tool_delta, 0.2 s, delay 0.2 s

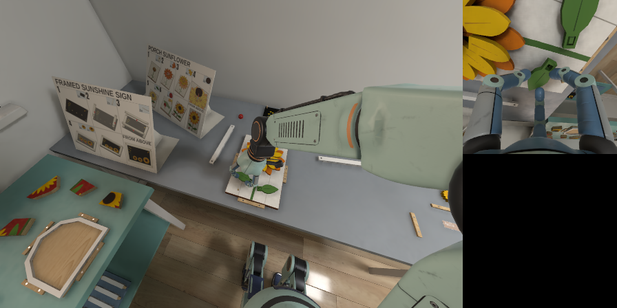R 47 532 258, -19 98 -1, -53 -11 -84, 35, tips 0 -25 146, 23 12 146, -21 12 146. Base. Camera 574, 0 83 56, 100 0 0

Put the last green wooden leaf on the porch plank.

R500501503500500500485t500506498i497495498m501497499
